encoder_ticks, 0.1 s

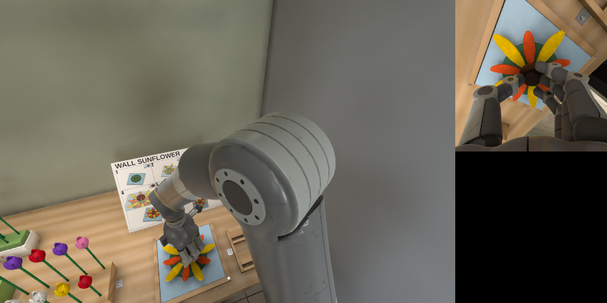R joints -38 15 1 126 -14 50 164, 375 250 64, -4 -4 -100, -74 -68 6, 28, tips 0 -25 175, 30 16 177, 0 27 179, -30 16 176. Torso joints 687. Base. Camera 27 146 751, 80 -10 -60, -13 -99 0
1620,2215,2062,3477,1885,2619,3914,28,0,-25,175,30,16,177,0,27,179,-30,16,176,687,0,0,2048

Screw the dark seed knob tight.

1613,2217,2051,3477,1895,2617,3971,13,0,-16,172,30,17,177,0,14,175,-30,16,177,687,0,0,2048
